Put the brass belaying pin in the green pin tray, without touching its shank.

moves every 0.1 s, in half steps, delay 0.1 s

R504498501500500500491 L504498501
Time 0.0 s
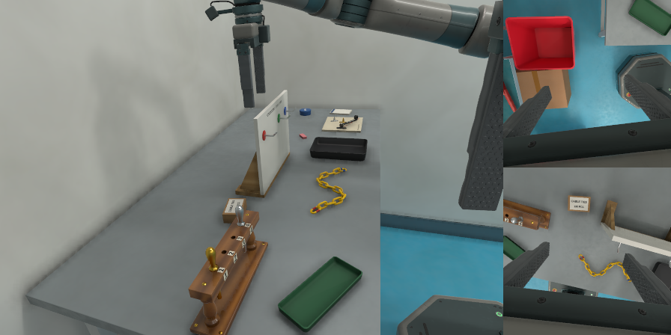C527 R498550443500600500523500597128e569502486 L538540283500600500523500597128e615483247

R503502489500500503500
R501510467500498506486
R498522439500496511500
R496532412500492514491 L501498501
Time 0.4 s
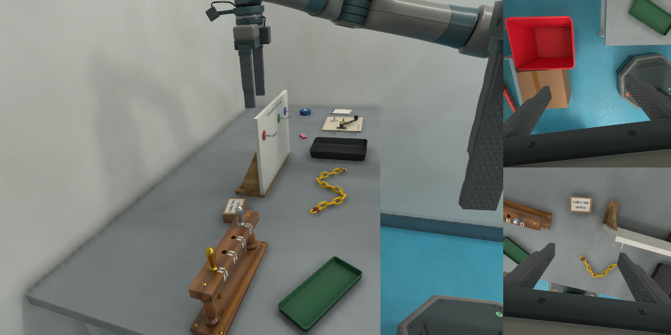C527 R498551439498600500522500598108e569502485 L538540283500600500523500597128e615484247

R495540391499490518500
R493544378499490521490
R492548371500490523500
R490548370500490525491
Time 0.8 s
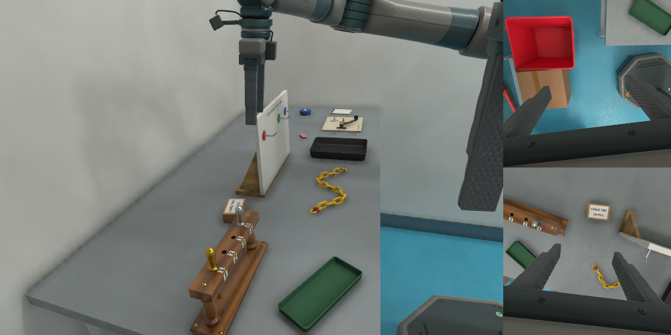C527 R496558420487599500517502599089e566505478 L538540283500600500522500597128e614483247

R489550369499488527500
R489550369499488527490
R487552370499486530500
R484552370499486530491
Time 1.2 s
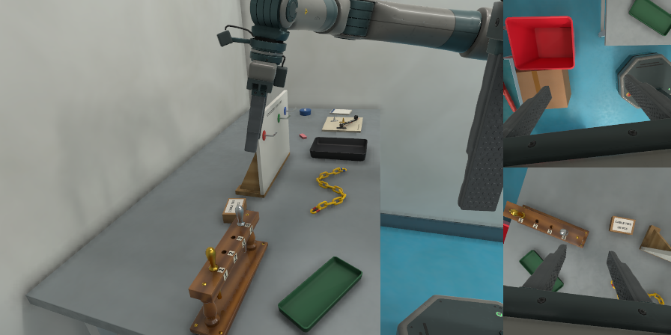C527 R494567399473596499510503599071e564509467 L538540283500600500523500597128e614483247

R483554371499484533500
R480556372499484535490
R477558374499482538500
R473558379498480542490
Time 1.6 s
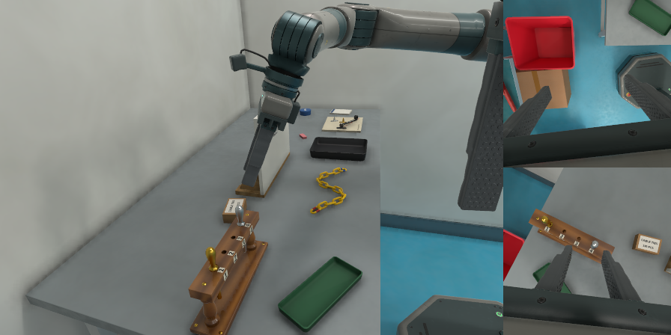C527 R490576378456590497501504600052e562514455 L538540283500600500523500597128e614483247

R469560389499480544500
R466558403499480547500
R467552423500480545500
R468544441499480544500
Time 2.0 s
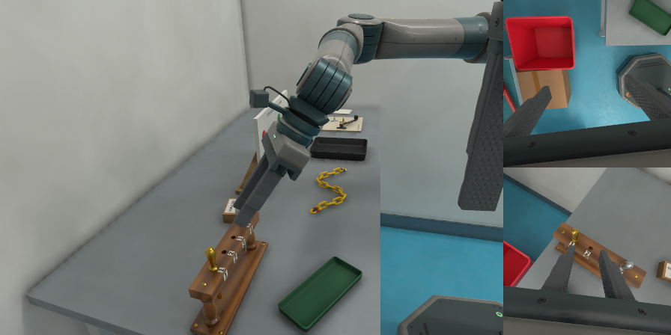C527 R485586362437577491489503599042e562521445 L538540283500600500523500597128e614483247

R474534461500482537500
R479526479499486530500
R486516489499490521500
hold
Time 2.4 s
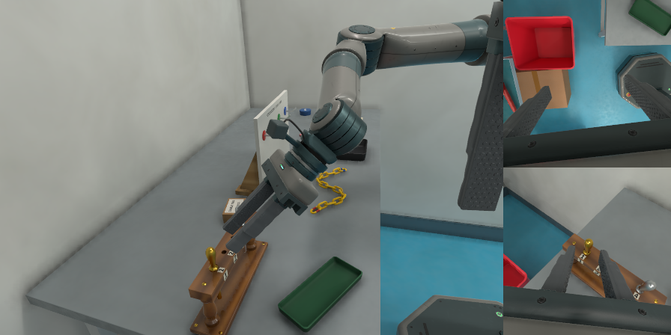C527 R481591356425565485480500598042e562527444 L538540283500600500523500597128e614483247

hold
hold
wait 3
R503496503
R504494504
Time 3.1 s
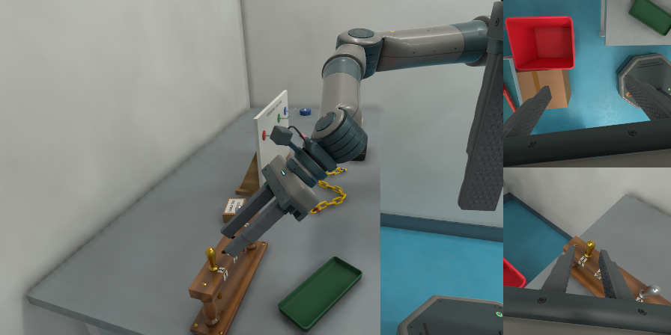C527 R480592356424563484479500598042e562528444 L538540283500600500522500597128e614483247

hold
R504494504
hold
hold
hold
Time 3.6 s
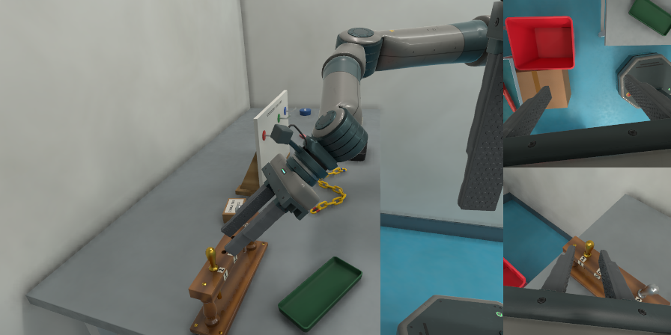C527 R480591356424563484479500598042e562527444 L538540283500600500523500597128e614483247

R493504501
R483512500
R472522500
R466528498
R467528496
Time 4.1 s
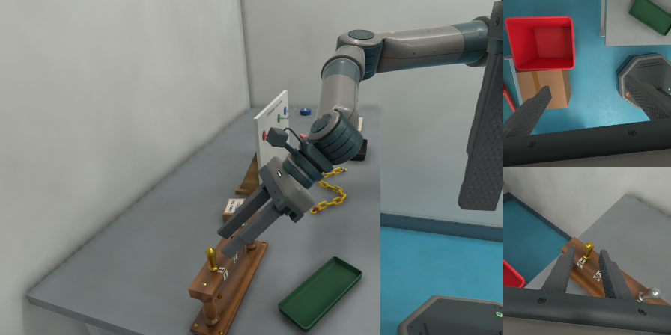C527 R477593356424563484479500598042e562530442 L538540283500600500523500597128e614483247

R472524497
R479516499
R487510499
hold
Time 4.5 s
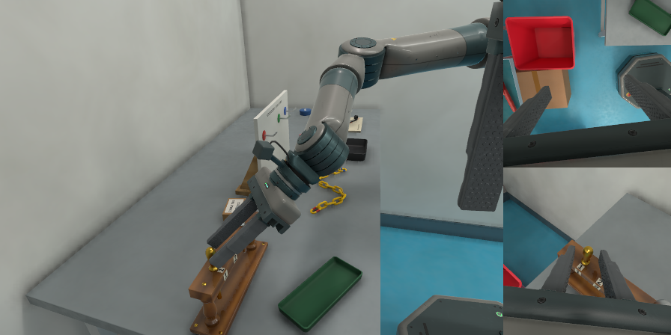C527 R472598355424563484479500598042e563533439 L538540283500600500522500597128e614483247

R499500501
hold
R503498503500500500460
R503496503500500500460
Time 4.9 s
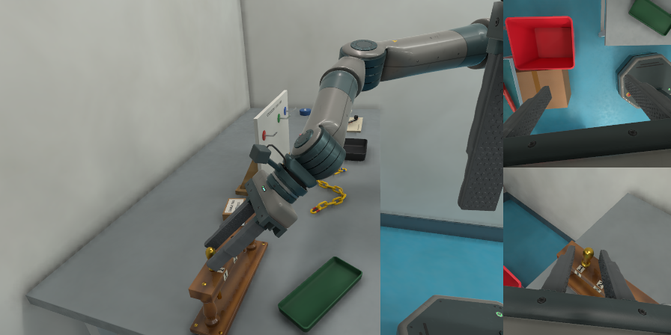C527 R471598355424563484479500598042e563534439 L538540283500600500523500597128e614483247

R503496503500500500467
hold
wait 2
R503486500
R503474500
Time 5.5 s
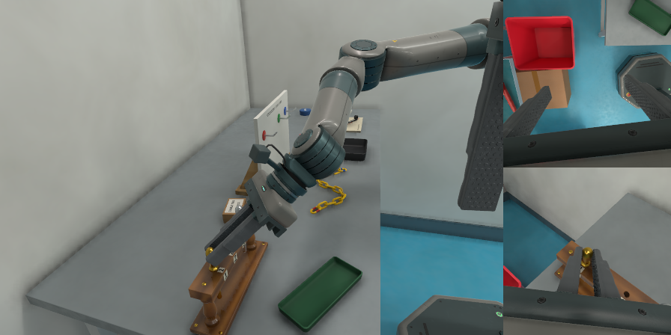C527 R471598355424563484479500598017e563534439 L538540283500600500522500597128e614483247

R504456501
R504442501 L504496501
R503428503
R501418501
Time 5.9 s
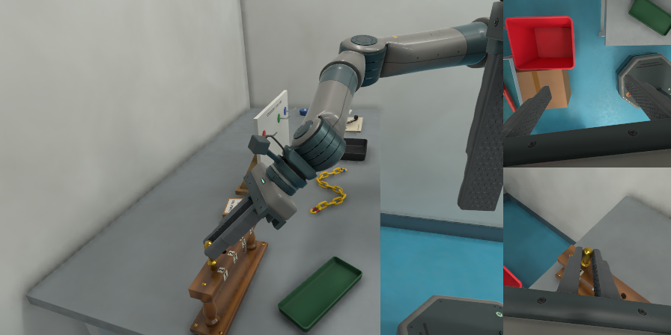C527 R471592355424563484479500598017e562529440 L538540283500600500523500597128e614483247

R503414503
R506416503
R517430505496506499500
R530448507490512496500
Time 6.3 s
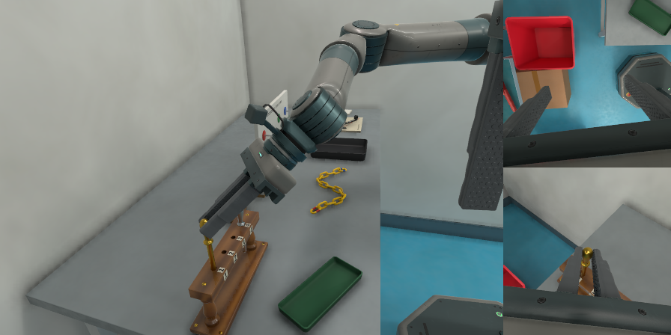C527 R471579355424563484479500598017e563521441 L538540283500600500523500597128e614483247

R544468509482522490500
R552484509474528489500
R557496511470534485500
R557502511467536485500
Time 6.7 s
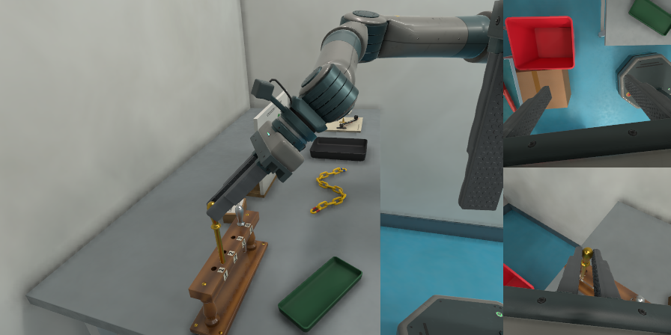C527 R478574356426565486491511599017e563518444 L538540283500600500523500597128e614483247

R557504511466538483500e496522510
R555506512467538485500
R557508511469538483500
R555510509467538485500
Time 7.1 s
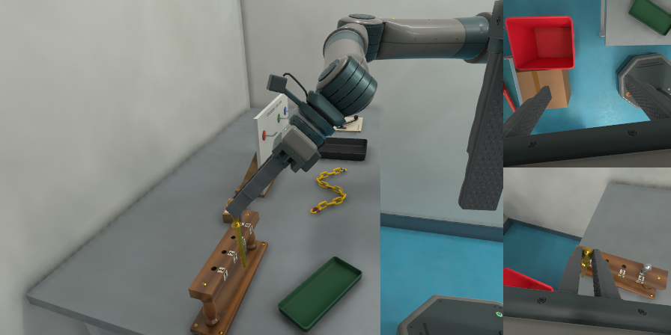C527 R486575358429570489513529595017e562521446 L538540283500600500523500597128e614483247

R555512509466538483500
R555512509466538483500
R554512511467538482500
R555512512467538482500
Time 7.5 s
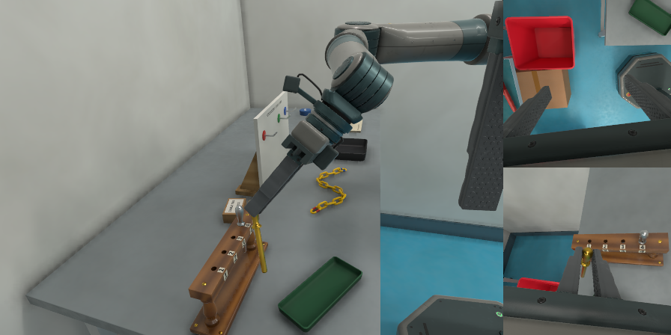C527 R495578359433574490536543583017e562525449 L538540283500600500523500597128e614483247

R554514511467538485500
R554514511467538485500
R554516511467538485500
R552516512466538483500
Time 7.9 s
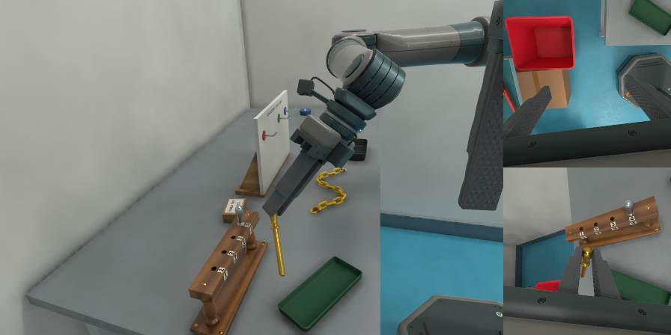C527 R503580361438578490556552564017e561530452 L538540283500600500523500597128e614483247

R552518512466538483500
R552518509466538483500
R551520511469538483500
R551520511469538483500
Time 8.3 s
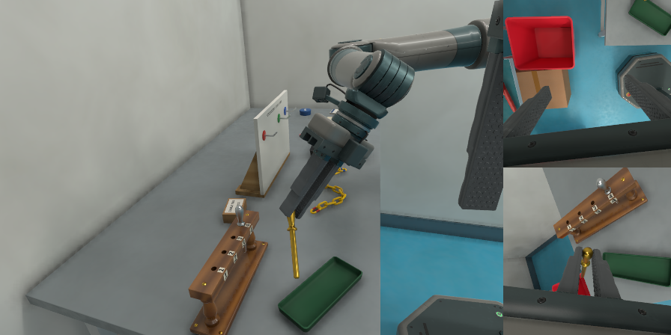C527 R511584362443581487572557540017e561536455 L538540283500600500523500597128e614483247

R551522511469536483500
R550522509466536483500
R548524511466538483500e509566520
R548524511466538483500e512570520
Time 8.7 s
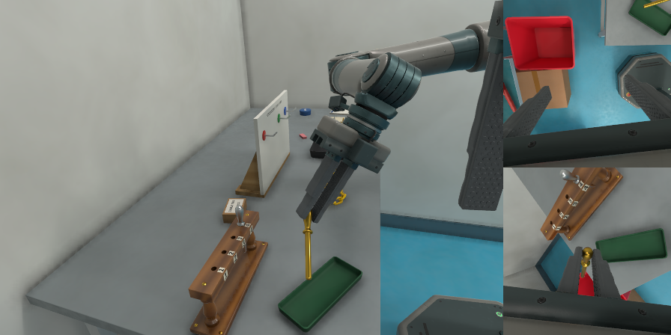C527 R519587364448584484583554515017e562545459 L538540283500600500523500597128e614483247

R547526509467538485500
R547528509467538485500
R544532509467538485500
R541536509466538483500
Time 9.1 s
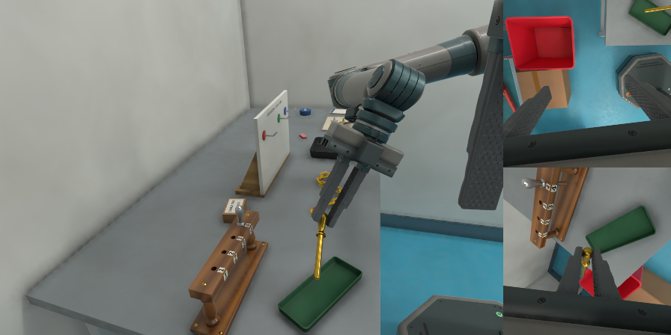C527 R526592365452585479587547487017e564556463 L538540283500600500523500597128e614483247

R535538507467536485500
R528538508470532485500
R520534505476528488500
R513526504482522490500
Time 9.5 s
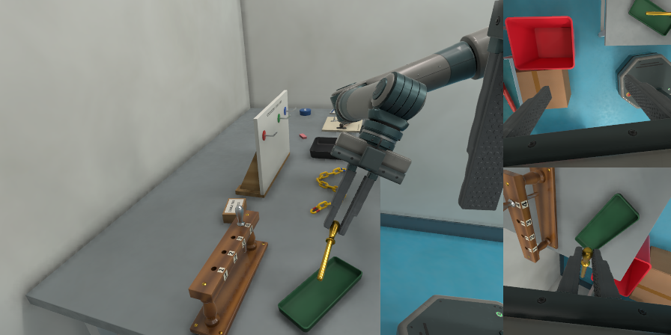C527 R531598366454585473586534462017e568568466 L538540283500600500523500597128e614483247

R507516501489514494500
hold
hold
R503498503497500500500
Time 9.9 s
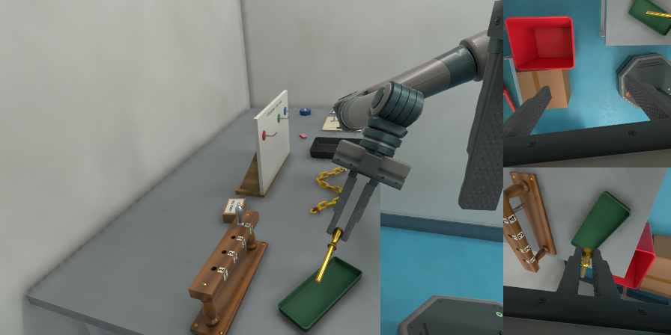C527 R532601366455585471584529454017e570571466 L538540283500600500523500597128e614483247

R503498503
hold
hold
R501514501494508497500
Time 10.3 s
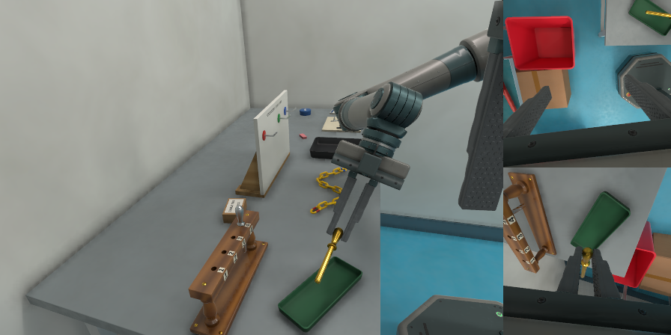C527 R532602367455584470584528454017e570571467 L538540283500600500523500597128e614483247

R501532501487514496500
R501556501479524490500
R501572501473530488500
R500582503469534486500
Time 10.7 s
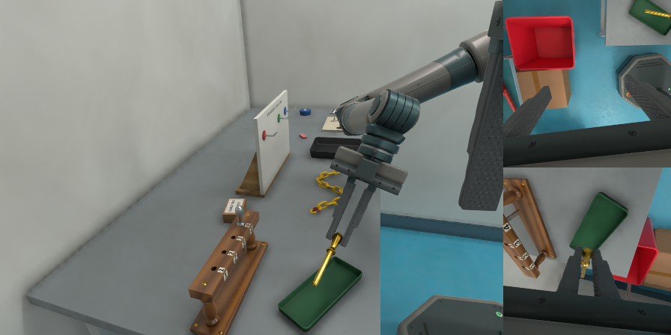C527 R532607367456584468581522445017e574579468 L538540283500600500523500597128e614483247

R500586503469534486500
R500586503472532489500
R501580501476526490500
R503566503483518495500
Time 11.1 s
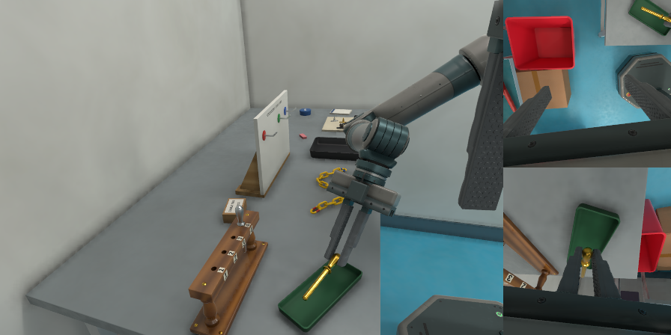C527 R531621367456582463570505429017e582593470 L538540283500600500523500597128e614483247

R503550503
R503532503
R503520500
hold
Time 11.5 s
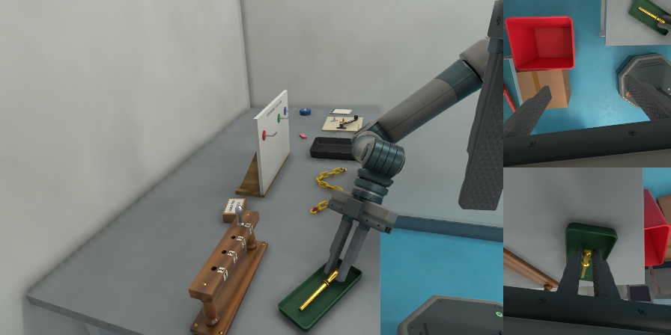C527 R531630367455580461566500425017e587598471 L538540283500600500523500597128e614483247

hold
hold
R503500503501500499513
hold
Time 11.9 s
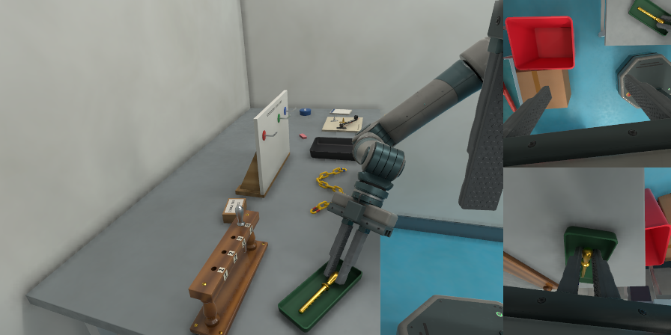C527 R531630367455580461566500425017e587599471 L538540283500600500523500597128e614483247

hold
hold
R503498500
R503488500
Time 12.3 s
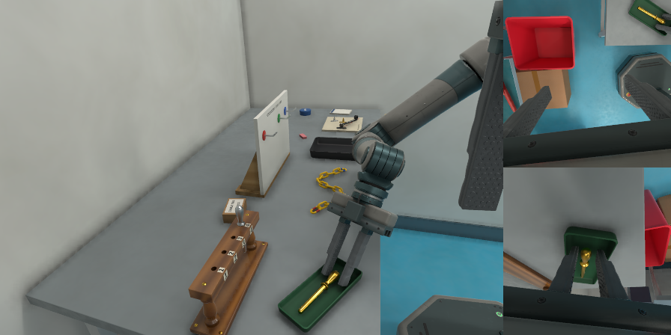C527 R531631367455581461566500425031e587598471 L538540283500600500522500597128e614483247

R504474501
R506448506
R511424508499500501515
R519404515
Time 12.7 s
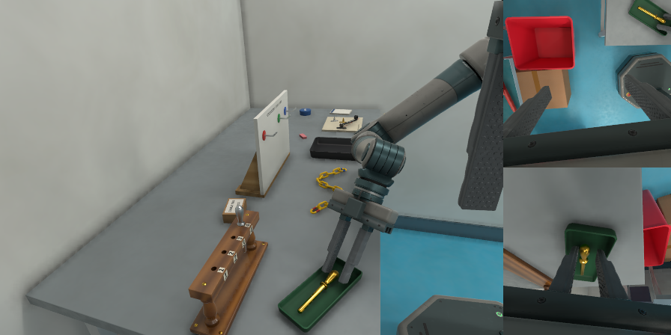C527 R532626367455581461566500425031e585596471 L538540283500600500523500597128e614483247

R526392520500500500517
R529392525
R531402525500500500515
R527420524
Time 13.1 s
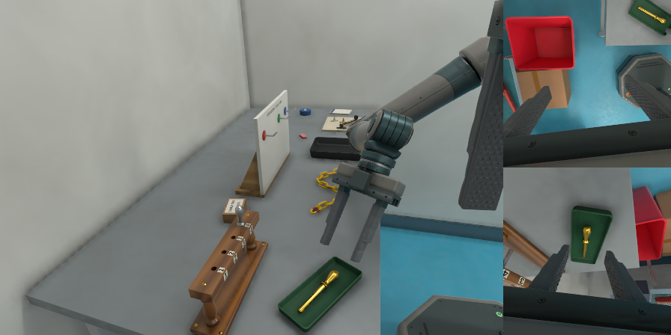C527 R535610370455580461565500424075e580589473 L538540283500600500523500597128e614483247

R523438520
R517462514
R509480508
hold
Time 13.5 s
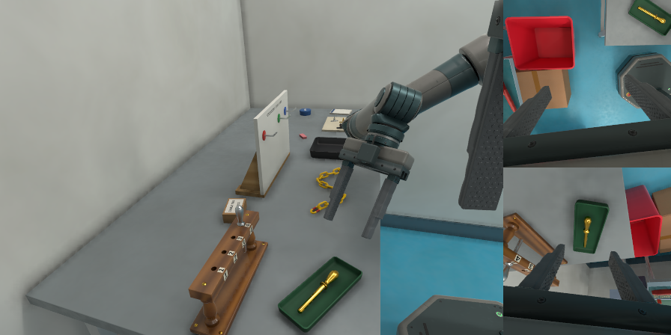C527 R538601373455580461565500424077e578586474 L538540283500600500523500597128e614483247

hold
hold
hold
hold
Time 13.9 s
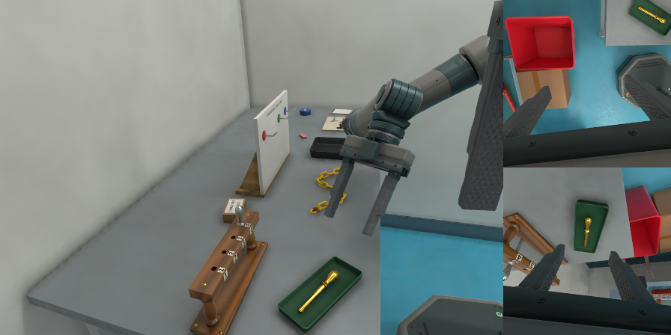C527 R538600373455580461565500424077e578586474 L538540283500600500523500597128e614483247

hold
hold
hold
hold
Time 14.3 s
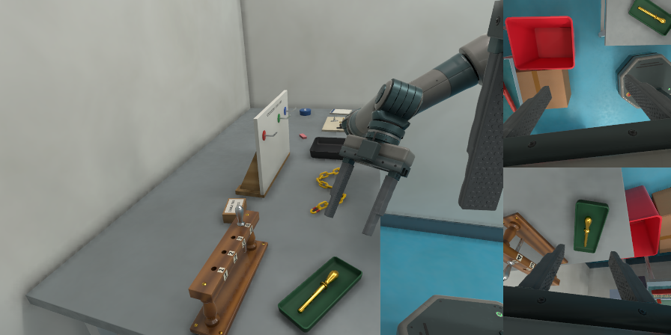C527 R538600373455580461565500424077e578586474 L538540283500600500523500597128e614483247

hold
hold
hold
hold
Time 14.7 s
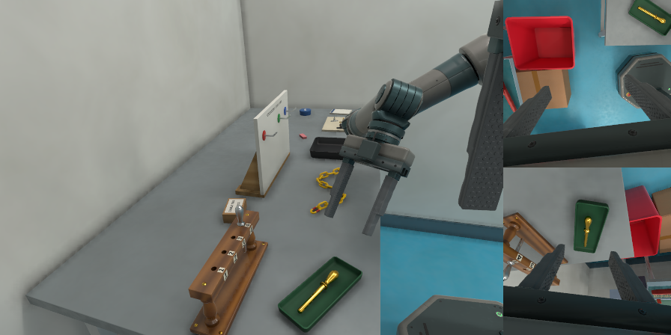C527 R538600373455580461565500424077e578586474 L538540283500600500523500597128e614483247

done
